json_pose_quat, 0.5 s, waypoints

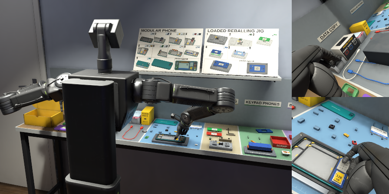R 409 -263 39, -11 37 -92, 99 3 -10, 39, tips 12 4 97, 13 75 97, 6 37 62, -8 34 55, -18 33 50. L 386 421 171, 15 -30 -94, -81 51 -29, 81, tips 13 10 103, 18 -89 104, 3 -89 105, -11 -90 102, -24 -88 86. Base. Camera -995 -499 667, 92 28 -26, 29 -96 0
{"right": {"position": [0.409, -0.263, 0.039], "rotation": [0.171, -0.690, -0.697, -0.095], "gripper": 0.039, "thumb": [0.012, 0.004, 0.097], "index": [0.013, 0.075, 0.097], "middle": [0.006, 0.037, 0.062], "ring": [-0.008, 0.034, 0.055], "little": [-0.018, 0.033, 0.050]}, "left": {"position": [0.386, 0.421, 0.171], "rotation": [0.007, 0.467, -0.868, 0.170], "gripper": 0.081, "thumb": [0.013, 0.010, 0.103], "index": [0.018, -0.089, 0.104], "middle": [0.003, -0.089, 0.105], "ring": [-0.011, -0.090, 0.102], "little": [-0.024, -0.088, 0.086]}, "base": [0.000, 0.000, 0.000]}

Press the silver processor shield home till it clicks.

{"right": {"position": [0.408, -0.264, 0.035], "rotation": [0.174, -0.689, -0.698, -0.092], "middle": [0.006, 0.037, 0.063]}}
